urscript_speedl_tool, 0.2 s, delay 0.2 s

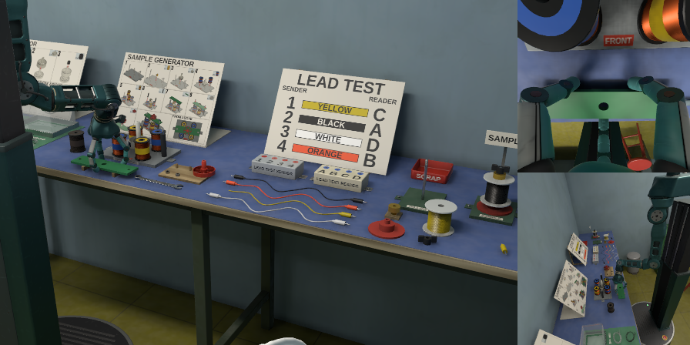R -482 769 1903, 0 100 0, 54 0 -84, 83, tips 0 -50 153, 43 25 153, -43 25 152. Base. Camera 791, 0 39 92, 100 0 0

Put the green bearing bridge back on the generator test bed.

speedl(in_tool([0.000, 0.000, 0.000, 0.00, 0.00, 0.00]), a=5)
rq_move(163)
set_thumb([0.000, 0.032, 0.007])
set_index([-0.047, -0.026, 0.007])
set_middle([0.049, -0.028, 0.002])
set_base([0.000, 0.000, 0.00])
